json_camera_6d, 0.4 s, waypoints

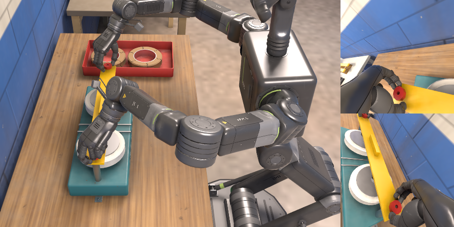R -237 -185 1474, -4 74 68, -71 46 -54, 29, tips 16 28 123, 24 76 125, 6 68 124, -10 41 64, -22 39 58. L -223 121 1144, -4 74 68, 71 -46 54, 35, tips 14 -21 124, 24 -71 125, 6 -71 125, -10 -40 66, -21 -39 59. Base. Camera 1851, 4 -73 -68
{"right": {"position": [-0.237, -0.185, 1.474], "rotation": [0.704, 0.500, -0.504, -0.709, 0.455, -0.539], "gripper": 0.029, "thumb": [0.016, 0.028, 0.123], "index": [0.024, 0.076, 0.125], "middle": [0.006, 0.068, 0.124], "ring": [-0.010, 0.041, 0.064], "little": [-0.022, 0.039, 0.058]}, "left": {"position": [-0.223, 0.121, 1.144], "rotation": [-0.703, -0.500, 0.506, 0.710, -0.456, 0.537], "gripper": 0.035, "thumb": [0.014, -0.021, 0.124], "index": [0.024, -0.071, 0.125], "middle": [0.006, -0.071, 0.125], "ring": [-0.010, -0.040, 0.066], "little": [-0.021, -0.039, 0.059]}, "base": [0.000, 0.000, 0.000]}

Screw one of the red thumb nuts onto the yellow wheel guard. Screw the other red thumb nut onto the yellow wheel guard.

{"right": {"position": [-0.238, -0.185, 1.473], "rotation": [0.705, 0.501, -0.503, -0.708, 0.455, -0.540], "gripper": 0.033, "thumb": [0.015, 0.021, 0.124], "index": [0.023, 0.067, 0.126], "middle": [0.006, 0.071, 0.125], "ring": [-0.010, 0.041, 0.066], "little": [-0.022, 0.039, 0.060]}, "left": {"position": [-0.224, 0.121, 1.142], "rotation": [-0.697, -0.505, 0.508, 0.716, -0.452, 0.533], "gripper": 0.011, "thumb": [0.015, -0.028, 0.124], "index": [0.024, -0.063, 0.126], "middle": [0.006, -0.063, 0.125], "ring": [-0.010, -0.040, 0.066], "little": [-0.021, -0.039, 0.059]}, "base": [0.000, 0.000, 0.000]}
